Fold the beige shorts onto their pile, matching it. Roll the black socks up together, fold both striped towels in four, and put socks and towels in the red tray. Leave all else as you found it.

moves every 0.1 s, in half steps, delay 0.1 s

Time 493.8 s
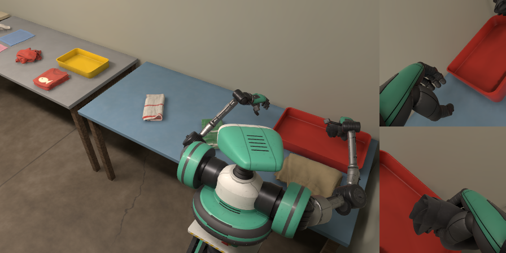C543 R693779530510597522542476588014t514526624i521555626m504554626r487549622l472550609e657765421 L597771569526595516419531450045t515483624i521423626m504424625r487423621l472421609e503781518

hold
hold
hold
hold
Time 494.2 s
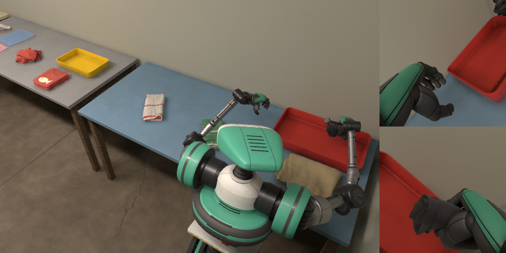C543 R693779530510597522542476588014t514526624i521555626m504554626r487549622l472550609e657766421 L597771569526595516419531450045t515483624i521423626m504424625r487423621l472421609e503781518

R523520492496502503500
R546540483491504504500
R555552479489506506500
R550550482489506506500
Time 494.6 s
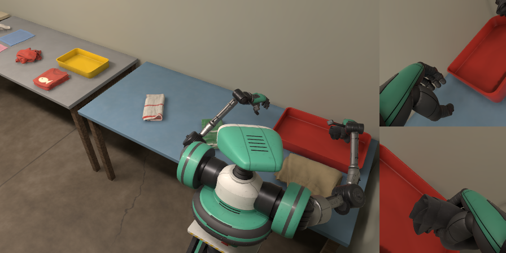C543 R699784528509598518544480588014t514526624i521555626m504554626r487549622l472550609e657766422 L597771569526595516419531450045t515483624i521423626m504424625r487423621l472421609e503781518

R538550487489506506500
R528548489489506504500
R517548493491506504500
R511548494493504503500
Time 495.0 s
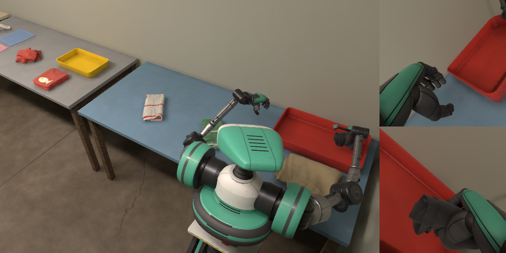C543 R706794525505599510548489587014t514526624i521555626m504554626r487549622l472550609e655765425 L597771569526595516419530450045t515483624i521423626m504424625r487423621l472421609e503781518

R507548497494502503500
R507548495494502503500
R504546497494502503500
R502542498494502501500
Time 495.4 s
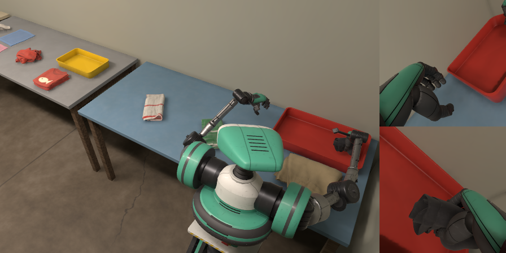C543 R708804524502600506550494587014t514526624i521555626m504554626r487549622l472550609e654766427 L597771569526595516419530450045t515483624i521423626m504424625r487423621l472421609e503781518

R502536500496500501500
R500534500498500500500
R500530500498500502500
R500528498
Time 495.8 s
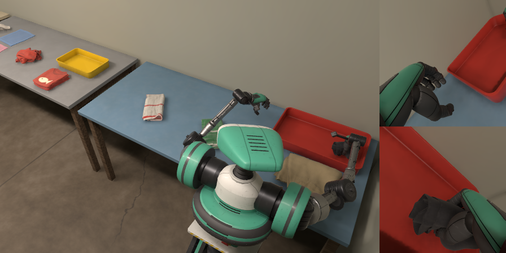C543 R708811524502600503550497587014t514526624i521555626m504554626r487549622l472550609e652767429 L597771569526595516419530450045t515483624i521423626m504424625r487423621l472421609e503781518

R500524500498500500500
R498522500
R500512500
hold
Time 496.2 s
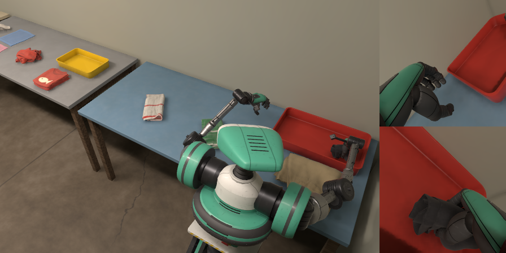C543 R708816524501600502550498587014t514526624i521555626m504554626r487549622l472550609e651768431 L597771569526595516419530450045t515483624i521423626m504424625r487423621l472421609e503781518

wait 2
R500500502
R501500504t501498501i501506501m500507502r499508502l497508502
R503498506t501478501i501528502m499531503r498534504l494530502
R503498506t501462497i500548497m500548499r497550500l497548494
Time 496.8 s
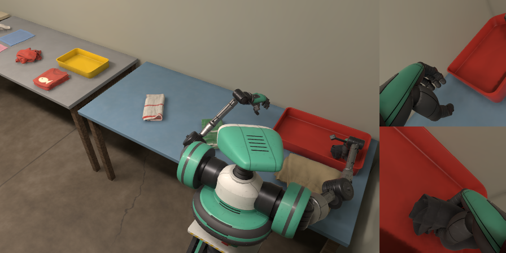C543 R708817525501600502550498587016t514525625i521557626m504555626r487551623l471552610e650768432 L597771569526595516419530450045t515483624i521423626m504424625r487423621l472421609e503781518

R503498506t501466495i499545494m500545495r500546496l502542491
R503500506t500477494i499528493r503526495l504525491
R503498506t500490497i500511496m500512496r503514495l503511494
R501498506r501508496l503506496
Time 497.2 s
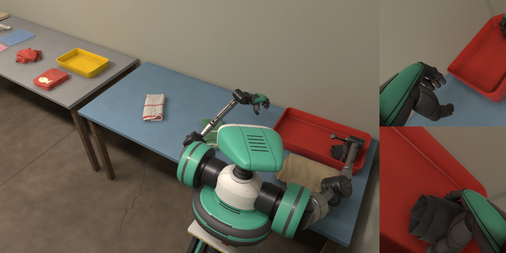C543 R709817526501600502550498587096t515487621i521608623m504607624r486605622l469602604e649766434 L597771569526595516419530450045t515483624i521423626m504424625r487423621l472421609e503781518

R503498504t500500499i500495502m500497501r500501500l502501499
R503500504t500499499i500500501m500501499r500502499l500505496
R503500504t502499500i500502500m500501500l500504497
R503498506l499506496
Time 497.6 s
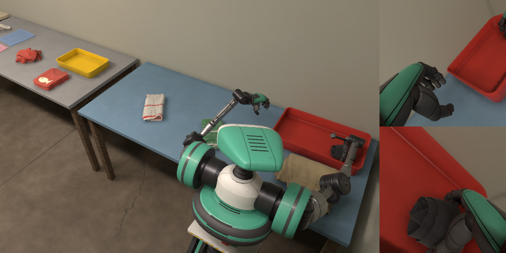C543 R709817527501600502550498587096t515483620i521609623m504609623r487610620l472605602e648765436 L597771569526595516419530450045t515483624i521423626m504424625r487423621l472421609e503781518

R503498507t499500500i500500499m500501500l499504497
R503498506i500500499
R503498506l500499500e480466532
R503498504l500499500e476460537
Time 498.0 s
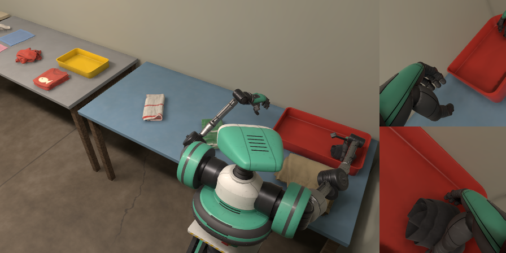C543 R710817528501600502550498587096t515482620i521611621m504612623r487612618l472610598e646762440 L597771569526595516419530450045t515483624i521423626m504424625r487423621l472421609e503781518

hold
hold
Rl500501500
hold
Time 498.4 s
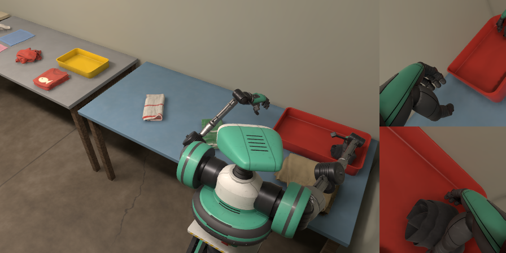C543 R710816529501600502550498587096t515482620i521611621m504612622r487612618l472609598e643757445 L597771569526595516419530450045t515483624i521423626m504424625r487423621l472421609e503781518

hold
hold
hold
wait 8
R500498500t500495497i500506496m500506496r500506496l500505496e504504497
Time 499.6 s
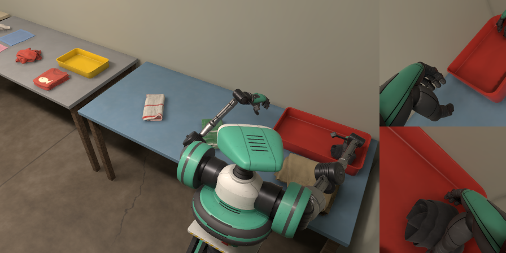C543 R710816528501600502550498587096t515482620i521611621m504612622r487612618l472610598e643757444 L597771569526595516419530450045t515483624i521423626m504424625r487423621l472421609e503781518

R500496498t501492496i500507496m500508495r500508495l500506495e510510490
R500492498t500493496i500506496m500506496e515518481
R497486496t499497498e519522474
R497482496t500499499l500501499e518518476
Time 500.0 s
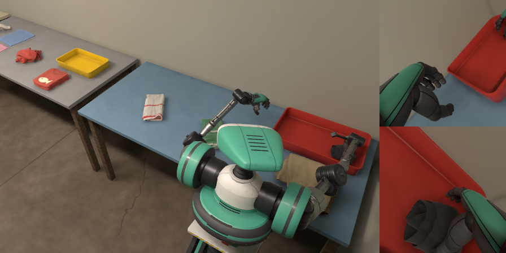C543 R710815528501600502550498587096t515475616i521618617m504619618r487620614l472616594e645758442 L597771569526595516419530450045t515483624i521423626m504424625r487423621l472421609e503781518

R497480496e515510481
R497478496
R495476497
R497468494502500500500
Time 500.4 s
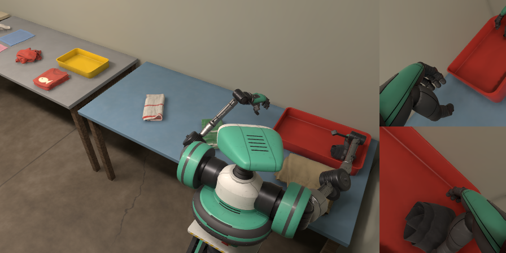C543 R710812528501600502550498587096t516475616i521619616m504619618r487620614l471616593e648761438 L597771569526595516419530450045t515483624i521423626m504424625r487423621l472421609e503781518

R495462495
R497454494504500499500
R493450497504500499500
R491448498504502499500
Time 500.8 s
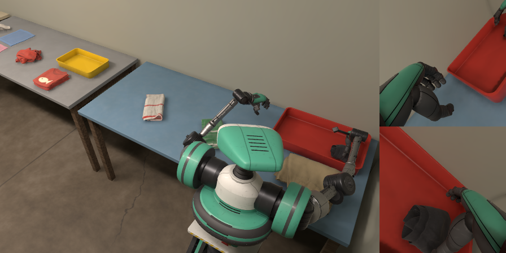C543 R709804527502600504550496587096t516475616i521619616m504619618r487620613l471616593e651762434 L597771569526595516419530450045t515483624i521423626m504424625r487423621l472421609e503781518

R486446499504502499500
R474444501504502501500
R462444503504502501500
R449442510504504501500
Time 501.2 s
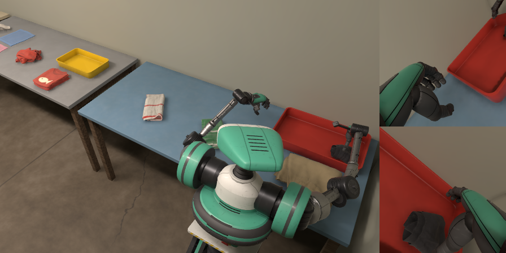C543 R705793527502600507551493586096t516475616i521619616m504619618r487620613l471616593e653762430 L597771569526595516419530450045t515483624i521423626m504424625r487423621l472421609e503781518

R447442510504504501500
R463460507
R484484503502500502500
hold
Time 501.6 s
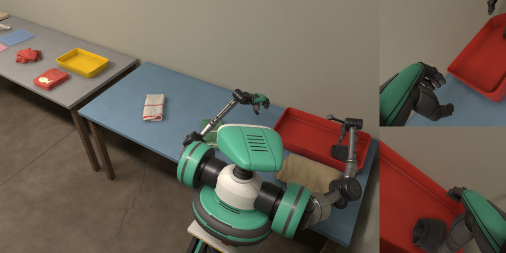C543 R697784529502600509553491584096t516475616i521619616m504619618r487620613l471616593e655762428 L597771569526595516419531450045t515483624i521423626m504424625r487423621l472421609e503781518

hold
R500498500
hold
hold
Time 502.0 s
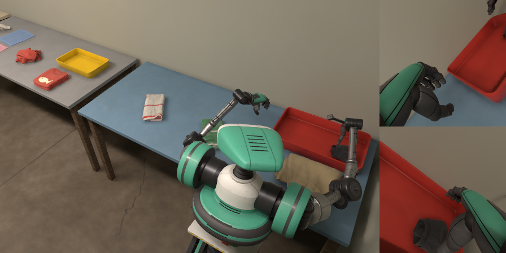C543 R697784529502600510553491584096t516475616i521619616m504619618r487620613l471616593e655762427 L597771569526595516419530450045t515483624i521423626m504424625r487423621l472421609e503781518

R500498500
hold
R498496500
R498498500
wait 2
Ri500500501
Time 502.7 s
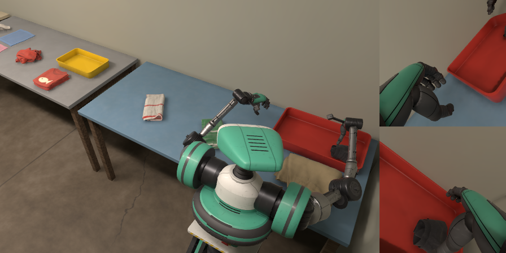C543 R696783529502600510553491584096t516475616i521619616m504619618r487620613l471616593e655762428 L597771569526595516419530450045t515483624i521423626m504424625r487423621l472421609e503781518

Rt499503502i500497503m500498501r500499501
Rt501507505i500492506m500494504r500496503l500498502
Rt500511506i500489506m500490506r500491506l500494505
Rt502510505i500490505m500490506r500489506
Rt500507503m500493504r500491505l500492506
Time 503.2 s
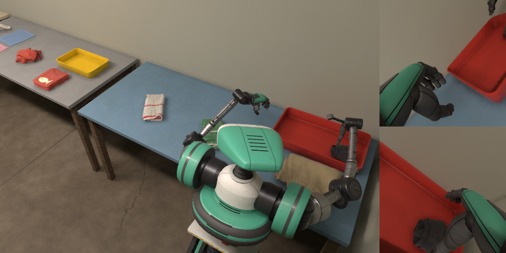C543 R696783529502600510553491584096t516481620i521612622m504613621r487616617l471614595e655762428 L597771569526595516419530450045t515483624i521423626m504424625r487423621l472421609e503781518

Rl500494505
Rt499501501l501495504
hold
R485498507t499510501i500494501m500494500r500494500l500495503 L499502504t500505500i500495500m500494500r500494500l500495500
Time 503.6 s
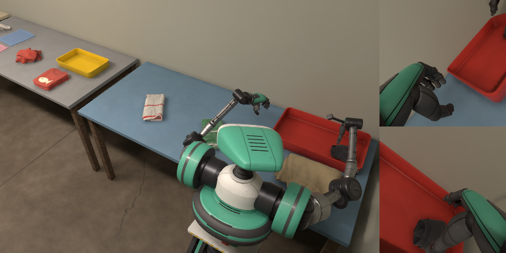C543 R696784529502600510553491584096t516488623i521606624m504607625r487607622l472605602e655762428 L597771569526595516419530450045t515483624i521423626m504424625r487423621l472421609e503781518

R461496518500502500500t500513501i500489501m500489500r500489500l500492504 L498504513496496501500
R438496526500504502500t500513501i500488501m500488500r500489500l500492504 L497506519494494503500
R430496529502504502500t500513500i500488500m500488500r500489500l500493503e492504512 L498508521494494503500m500499500
R430496529502504502500t500512500i500488500m500488500r500488500l500494503 L498508521494496503500
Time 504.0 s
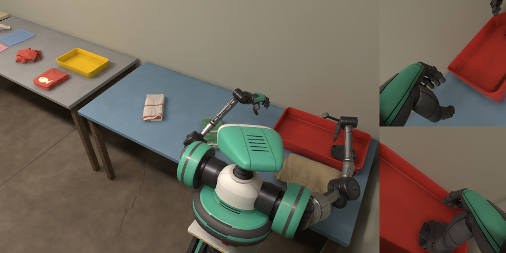C543 R690783532501600510554491584081t515500624i521595625m504596625r487597622l472597606e653763429 L597772571525596514420529448054t515487624i521419626m504418625r487418621l472416609e504780518

R430494529502504502500t500499500i500501500m500497500r500494500l500493502 L498508521494494503500
R430496529500504502500t500511500i500495500m500496500r500493500l501491502 L498508523494494503500
R433496531500504502500t500501500i500497500r500498500l500496501 L498508523494494503500
R433496531500504500500t500503500i500496500m500495500r500496500l500497500 L498506523494496503500
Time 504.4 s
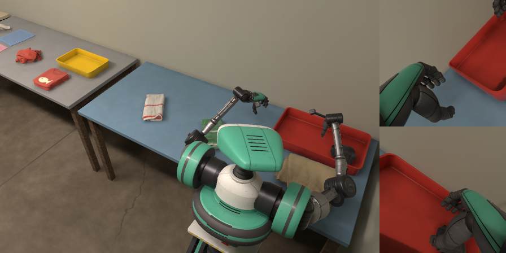C543 R676782538500599511556491582064t515509625i521588626m504587625r487586622l472588609e651764432 L596774575523597511421525444055t515488624i521418626m504418625r487418621l472416609e506778519

R431494531502504500500t500504500i500498500m500498500r500498500 L498508521494494503500
R430494529502504502500t501519497i500491499m500495499 L498508521496494503500
R432494529502504502500t500502500i500499500m500499500 L498508521496494503500
R432496529502504502500t500493500i500501500m500499500 L498506523494494503500
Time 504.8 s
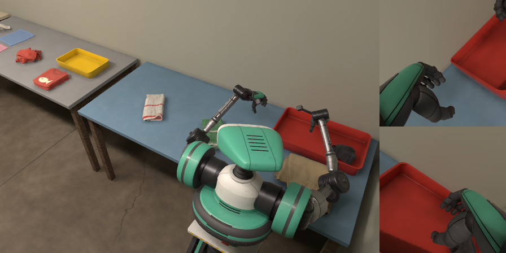C543 R662782544500599512559490580048t515519624i521581625m504583625r488582622l472585609e647765438 L596776580520598508423521440055t515488624i521418626m504418625r487418621l472416609e508777520

R430496529500504502500 L498508523494494503500
R430496529500504502500e473492532 L498506523494494503500
R430494529502504502500e473490532 L498508521494496503500
R432496529502504502500 L498508521494496503500
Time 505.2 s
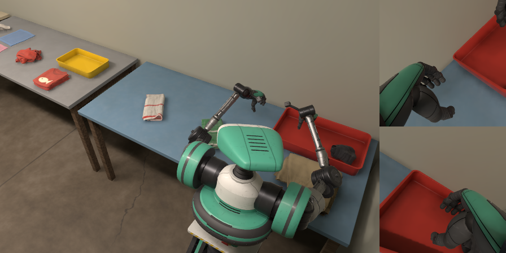C543 R648781550499599513561490578054t515513624i521582625m504582625r488582622l472585609e641764444 L596777584518598505425517437055t515488624i521418626m504418625r487418621l472416609e511774520

R432494529502504502500 L498506521496494503500
R432496529 L498508523496494503500
R430496529502504500500 L498506523494494503500
R446496525 L499506516
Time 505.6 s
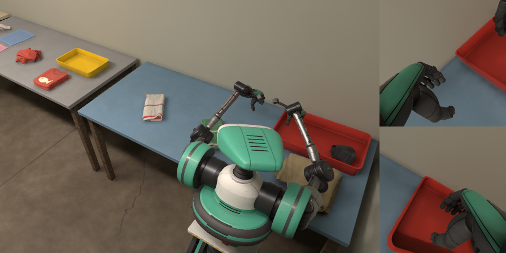C543 R635780556499599514563490577055t515512624i521582625m504582625r488582622l472585609e634763451 L595779588516599502426513433055t515488624i521418626m504418625r487418621l472416609e513772521

R470498512500502500500 L500502508498498500500
hold
hold
hold
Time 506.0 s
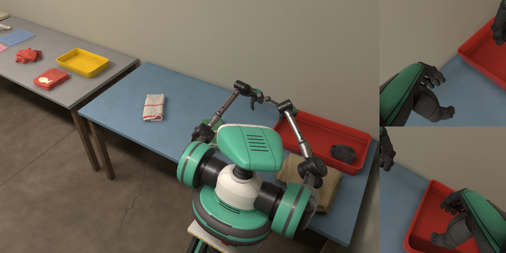C543 R627780560499599514565490576055t515512624i521582625m504582625r488582622l472585609e630761454 L595780591515599500427511432055t515488624i521418626m504418625r487418621l472416609e515770522

hold
hold
R502500500
L498500500
hold
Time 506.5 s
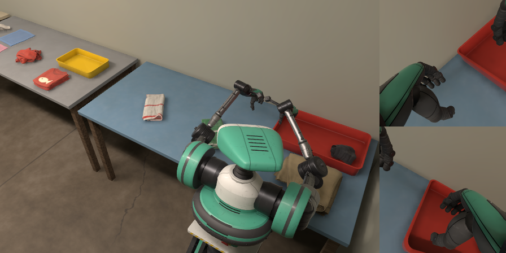C543 R628780560499599514565490576055t515512624i521582625m504582625r488582622l472585609e630761454 L595780590515599500428511432055t515488624i521418626m504418625r487418621l472416609e515770522

R500500500
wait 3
B499502499
B498505497
B496509494
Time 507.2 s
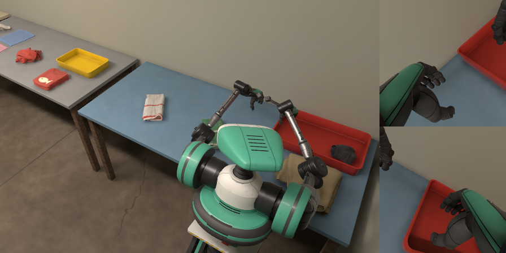C543 R628780560499599514565490576055t515512624i521582625m504582625r488582622l472585609e629761454 L595780591515599500427511432055t515488624i521418626m504418625r487418621l472416609e514770522

B494513492
B492517490
B491520487
B490524485
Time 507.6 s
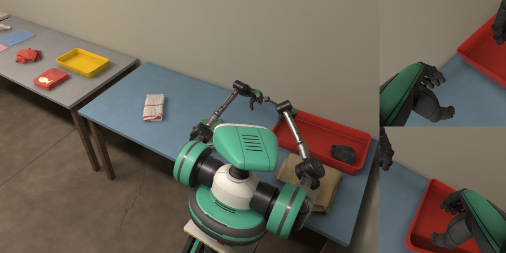C543 R626780559499599514566490574055t515512624i521582625m504582625r488582622l472585609e625761453 L594780590515599500426511434055t515488624i521418626m504418625r487418621l472416609e512770523

B489528482
B487532480
B485535478
B484538477
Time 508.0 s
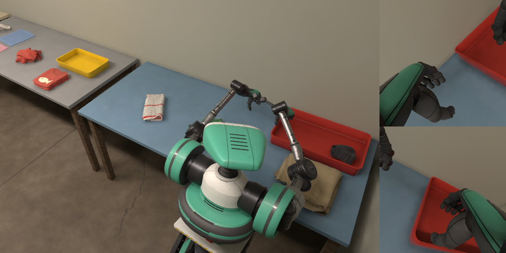C543 R622780557500599514570490571055t515512624i521582625m504582625r488582622l472585609e616761451 L591780590515599499423511437055t515488624i521418626m504418625r487418621l472416609e506770526

B483540475
B482543473
B480546471
B480549470
